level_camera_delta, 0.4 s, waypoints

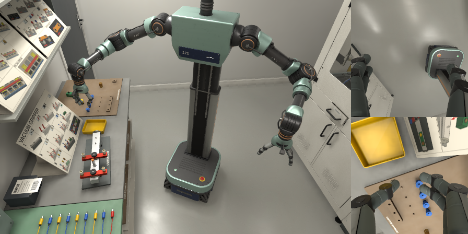R -564 907 1147, -7 100 1, -98 -7 20, 34, tips 0 -26 145, 12 25 147, -12 25 146. L 501 907 727, 0 100 0, -93 0 38, 126, tips 0 75 145, 12 -74 147, -12 -74 147. Base. Camera 1046, 1 66 75, 100 -1 0

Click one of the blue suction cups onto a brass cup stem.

R501500499500500500501t500500500i500500500m500500500 L501500500500500500500 B500481446
